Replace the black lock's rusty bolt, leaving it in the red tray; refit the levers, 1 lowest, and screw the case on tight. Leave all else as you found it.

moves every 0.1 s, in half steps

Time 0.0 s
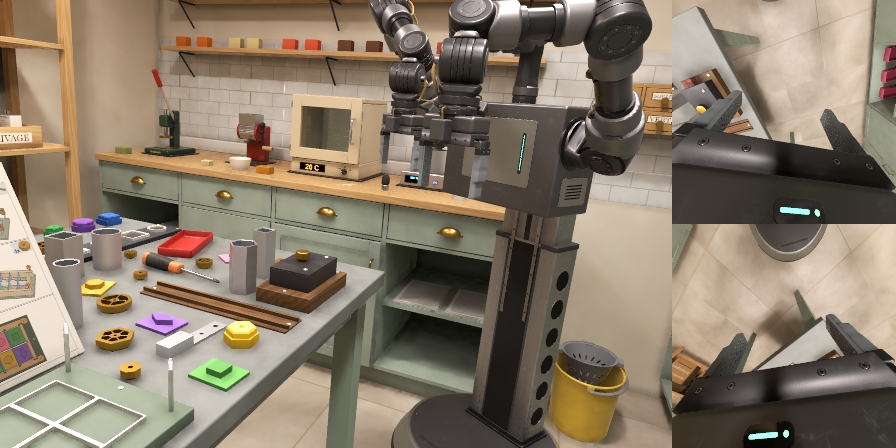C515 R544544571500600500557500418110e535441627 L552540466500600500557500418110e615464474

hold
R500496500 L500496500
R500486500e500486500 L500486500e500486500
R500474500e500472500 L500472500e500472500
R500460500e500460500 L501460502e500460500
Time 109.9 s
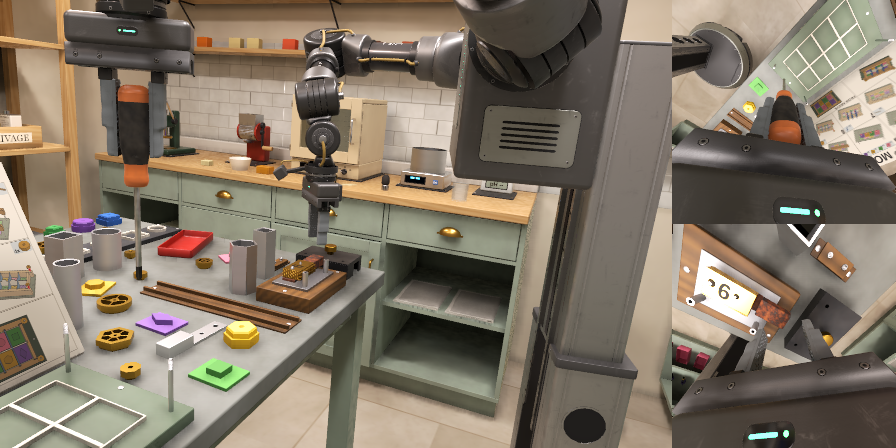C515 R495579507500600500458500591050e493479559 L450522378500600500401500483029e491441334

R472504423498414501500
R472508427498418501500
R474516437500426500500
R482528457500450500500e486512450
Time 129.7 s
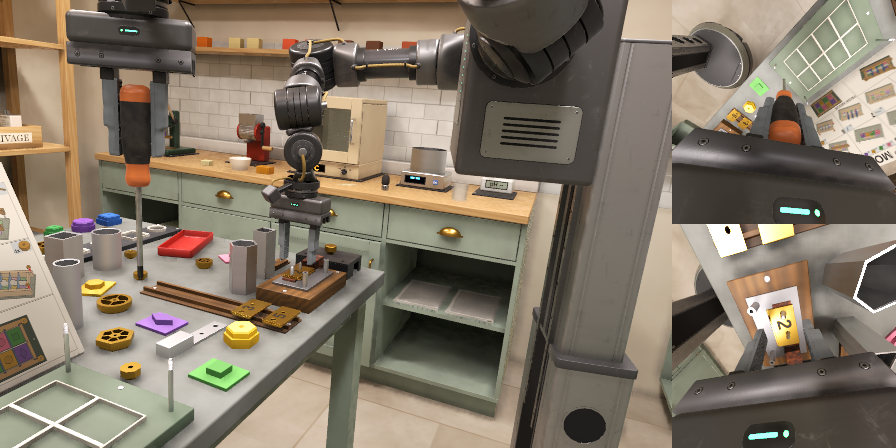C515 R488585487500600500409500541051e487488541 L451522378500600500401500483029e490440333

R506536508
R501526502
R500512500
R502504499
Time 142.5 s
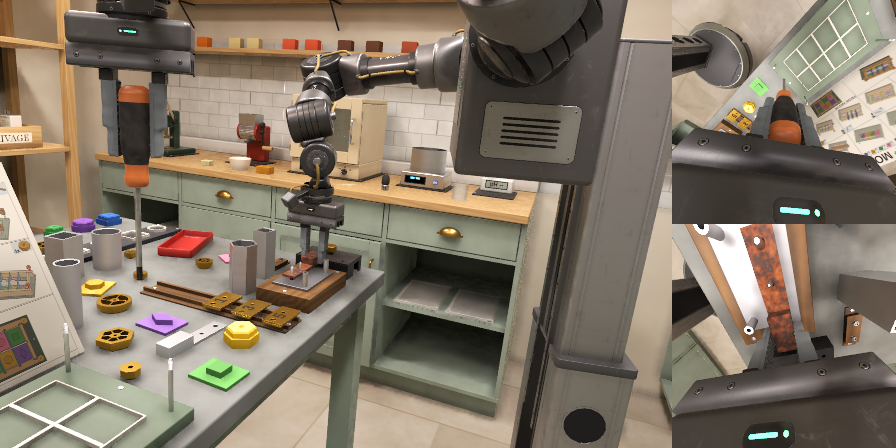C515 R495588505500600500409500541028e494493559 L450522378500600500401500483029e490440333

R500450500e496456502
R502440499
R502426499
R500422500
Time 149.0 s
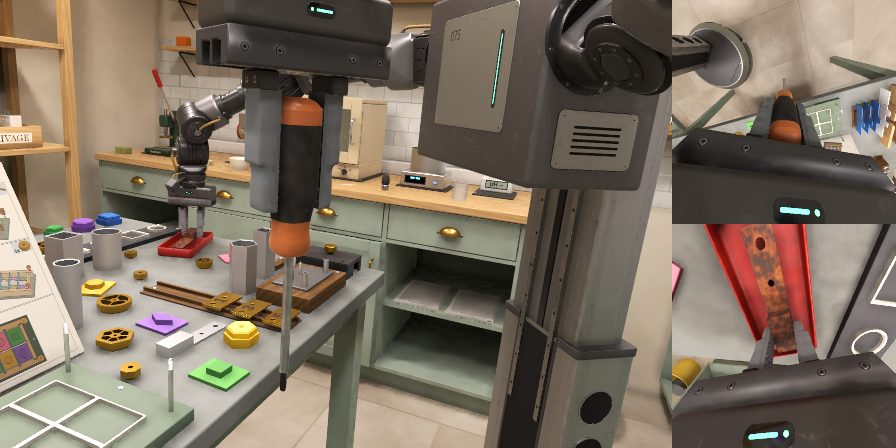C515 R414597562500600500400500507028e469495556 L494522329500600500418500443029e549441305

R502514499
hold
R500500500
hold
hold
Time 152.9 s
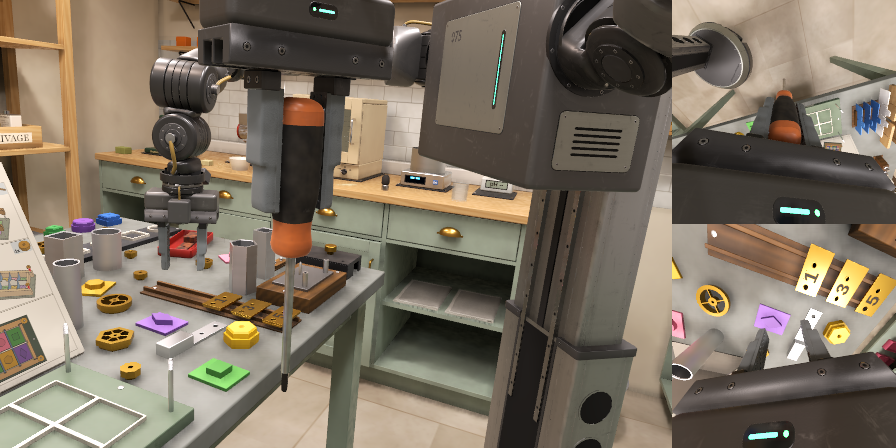C515 R442577446500600500600500505046e457484499 L494522329500600500418500443029e549441305

R525504397500576500500e522506402
R522514413500568500500e523518415
R515518437498550501500
R510524466498528501500
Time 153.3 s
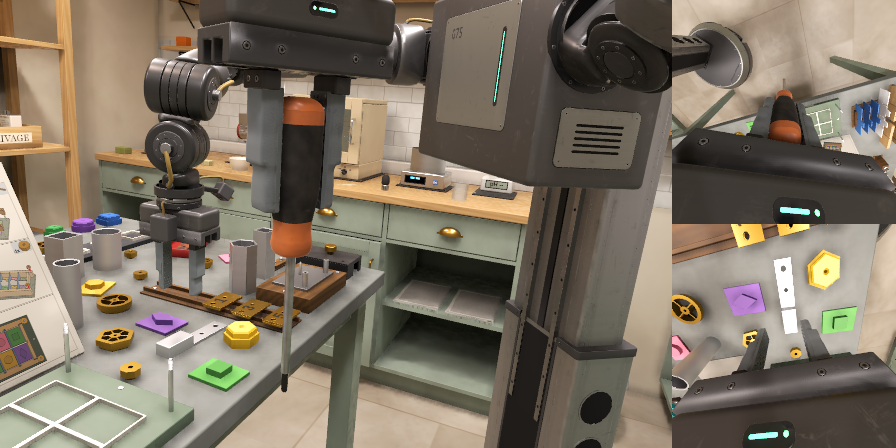C515 R447580427500600500591500458046e462487481 L494522328500600500418500443029e549440305

R504520488500512500500
hold
hold
hold
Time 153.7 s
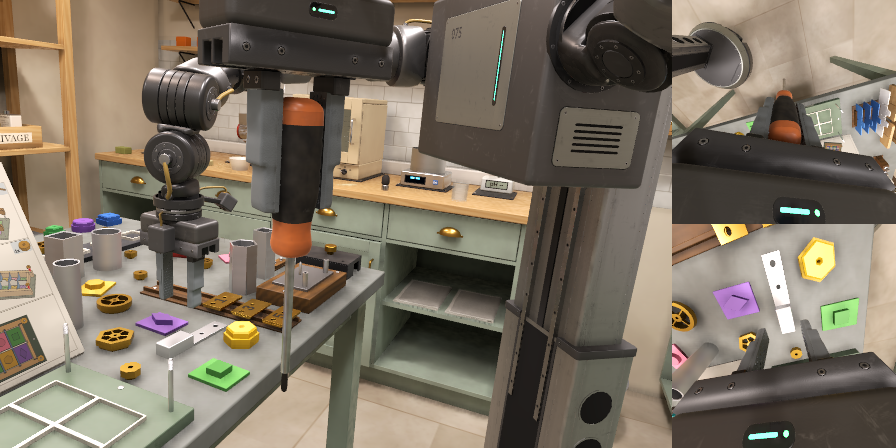C515 R447582426500600500588500453046e463489479 L494522329500600500418500443029e549440305

hold
R498514496498500501494
R494530492
R495552487
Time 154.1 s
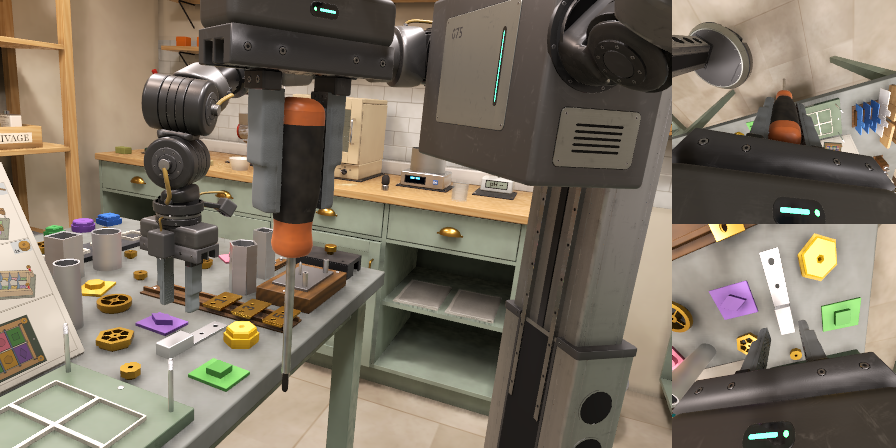C515 R447585425500600500589500454040e463491478 L494522329500600500418500443029e549440305

R493562483
R497562488
R498552494501500502500
R500536500
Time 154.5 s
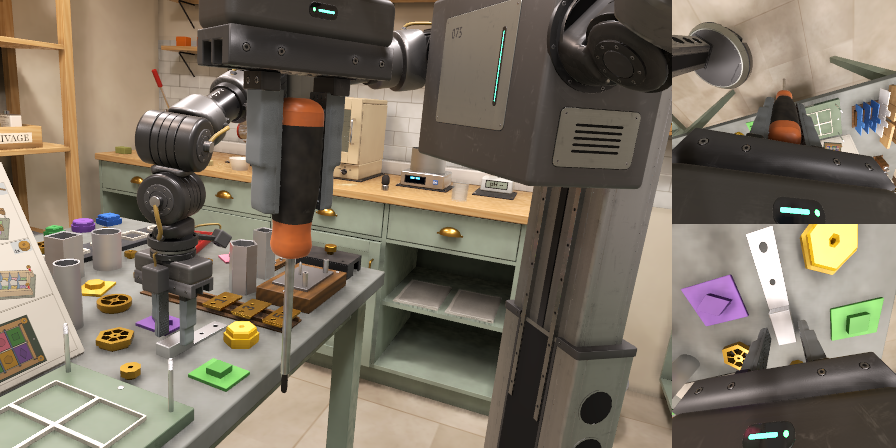C515 R446597422500600500588500453040e467500472 L494522328500600500418500443029e549440305

R500522500
hold
R500502500
hold
hold
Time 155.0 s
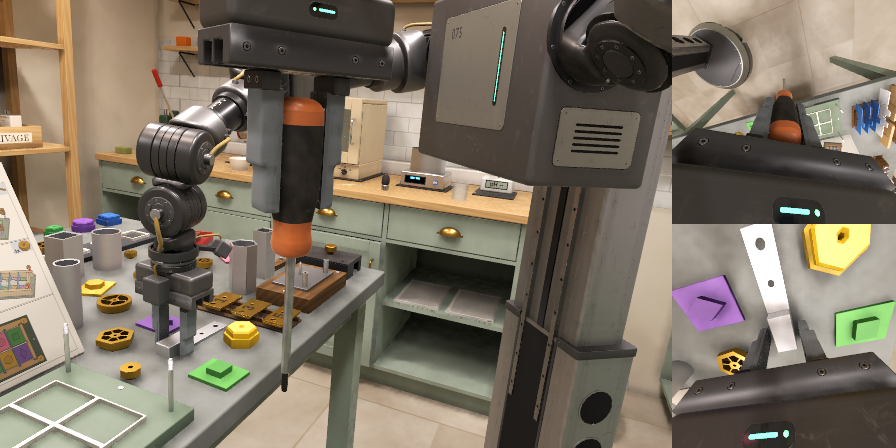C515 R446600422500600500589500453040e468502471 L494522329500600500418500443029e549440305

R500500500500500500460
hold
hold
hold
hold
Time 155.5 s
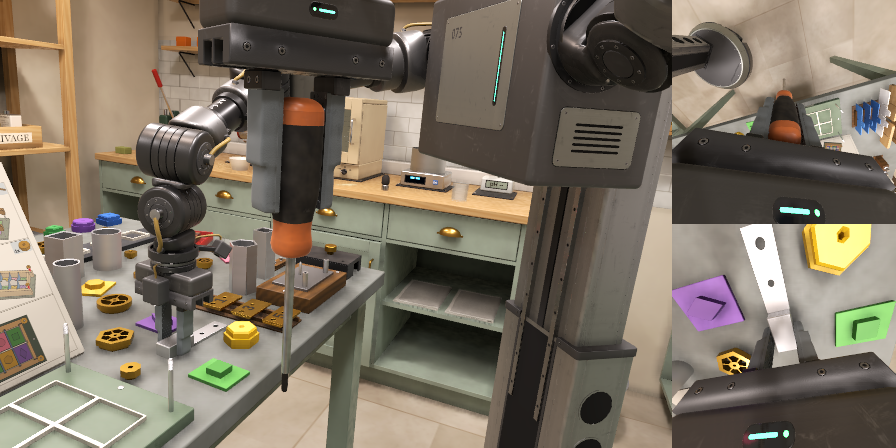C515 R446601422500600500588500453028e468502471 L494522329500600500418500443029e549440305

hold
R501494502
R501488502
R498470501
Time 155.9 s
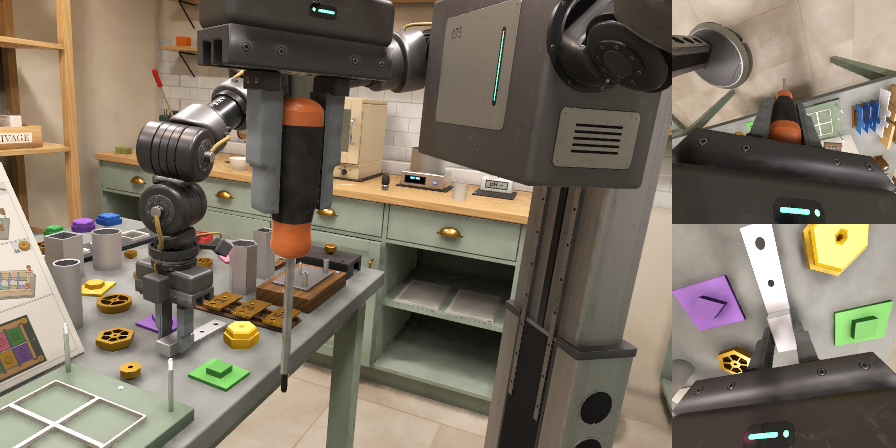C515 R446599422500600500589500453028e468502472 L494522329500600500418500443029e549440305

R500450500
R501424502
R503408501e481434517
R501400502e485422515
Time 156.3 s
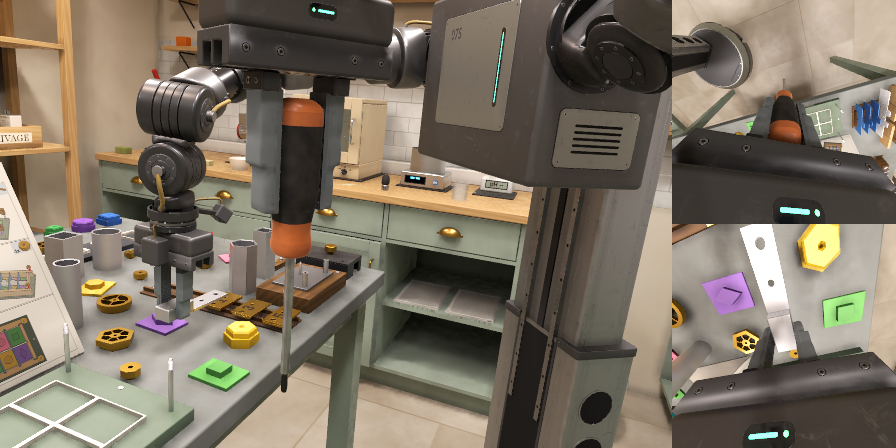C515 R446584422499600500588501453028e465492475 L494522329500600500418500443029e549440305

R500400500e492416508
R500414500e496428506
R501440502e498452505
R501466502
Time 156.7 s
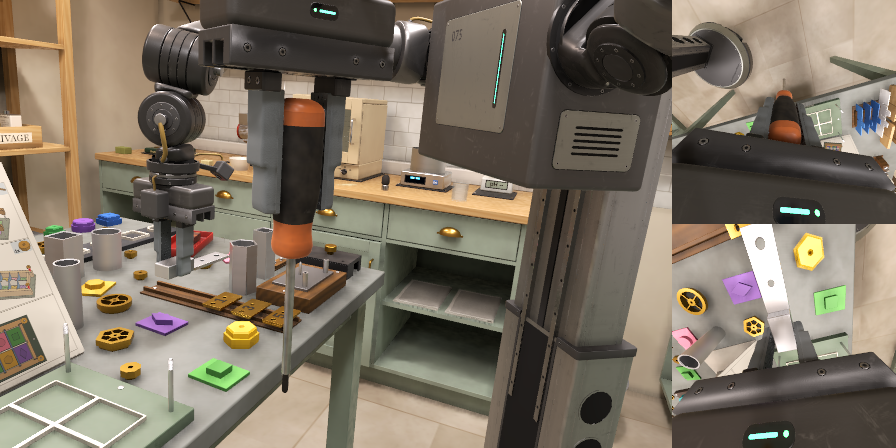C515 R446568422499600500588501453028e463479477 L494522328500600500418500443029e549441305

R500482500
hold
hold
hold
B500500496
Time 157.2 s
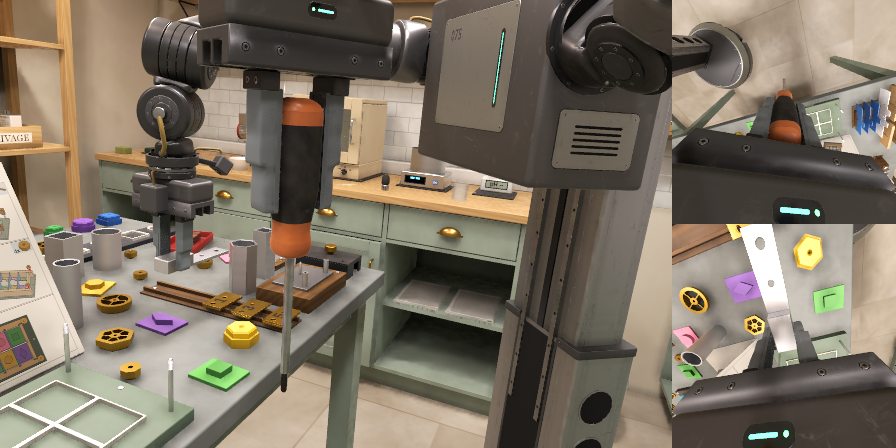C515 R446567422500600500588500453028e463477477 L494522329500600500418500443029e549441305

B500500486
B500500470
R498498505 L498498505 B500500454
B500500441
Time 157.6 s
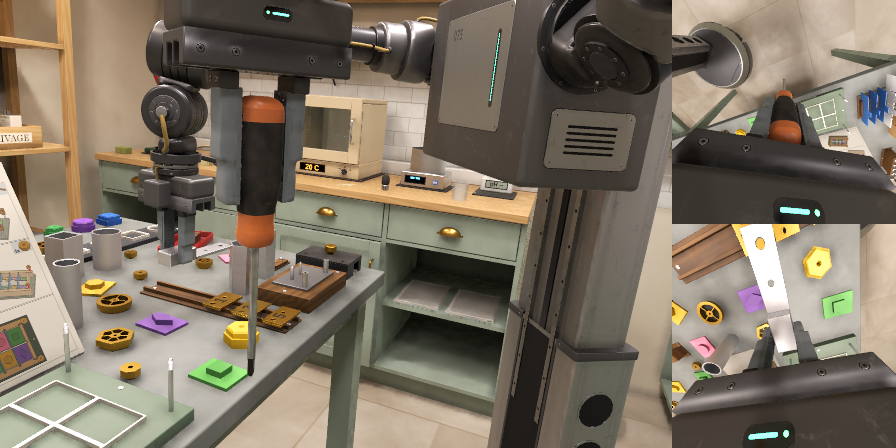C515 R444567433499600500585501447028e466477486 L485522335500600500414500449029e538441309

R498498510 L495498509 B500500434
R500498506 B500500430
B500500429
B500500432
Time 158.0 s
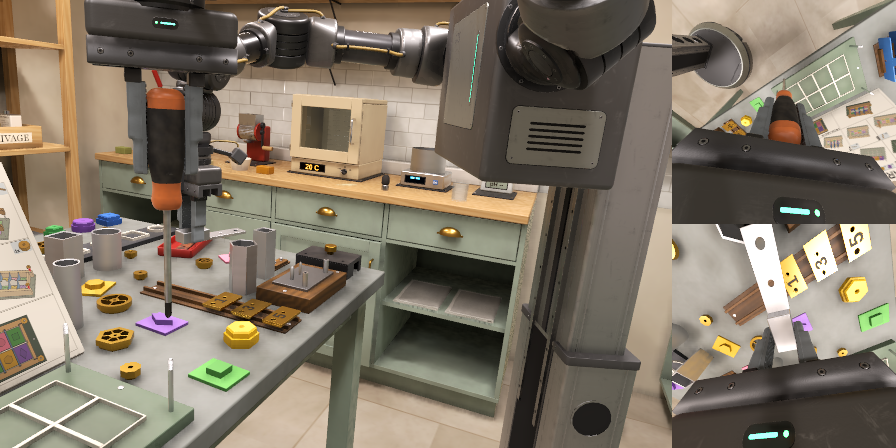C515 R442568463500600500572500430028e475477510 L463522359500600500405500468029e509440321

L504498498 B500500440
B500500450
B500500464
R503498497 L503500497 B500500479
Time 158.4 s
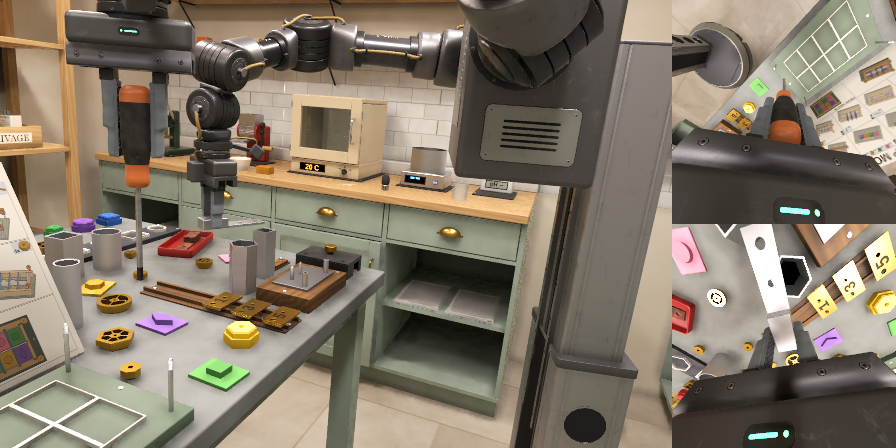C515 R446568484500600500560500420028e485477526 L450522379500600499401500483029e490440334

R502496495 L504500494
R501496493 L503500492
hold
hold
